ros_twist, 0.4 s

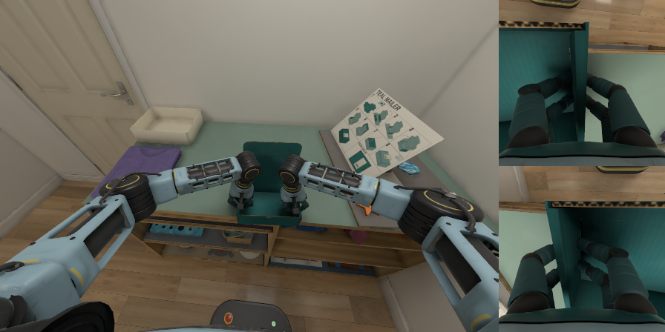R 479 -130 27, 1 -19 -98, -6 98 -19, 3, tips 19 -20 130, 19 -1 127, -19 -1 128, -19 -20 130. L 475 86 30, -1 18 -98, -4 98 18, 4, tips 19 2 129, 19 -18 128, -19 -18 129, -19 2 130. Base. Camera 131 10 614, 68 6 -73, 9 -100 0

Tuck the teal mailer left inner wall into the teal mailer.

right_twist: {linear: {x: 0.048, y: -0.114, z: 0.001}, angular: {x: 0.19, y: 0.00, z: -0.06}}
right_gripper: {position: 0.000}
right_thumb: {thumb_x: 0.000, thumb_y: 0.000, thumb_z: 0.000}
right_index: {index_x: 0.000, index_y: 0.000, index_z: 0.000}
right_middle: {middle_x: 0.000, middle_y: 0.000, middle_z: 0.000}
right_ring: {ring_x: 0.000, ring_y: 0.000, ring_z: 0.000}
left_twist: {linear: {x: 0.057, y: -0.116, z: 0.003}, angular: {x: -0.16, y: 0.00, z: -0.04}}
left_gripper: {position: 0.000}
left_thumb: {thumb_x: 0.000, thumb_y: 0.000, thumb_z: 0.000}
left_index: {index_x: 0.000, index_y: 0.000, index_z: 0.000}
left_middle: {middle_x: 0.000, middle_y: 0.000, middle_z: 0.000}
left_ring: {ring_x: 0.000, ring_y: 0.000, ring_z: 0.000}
cmd_vel: {linear: {x: 0.000, y: 0.000}, angular: {z: 0.000}}
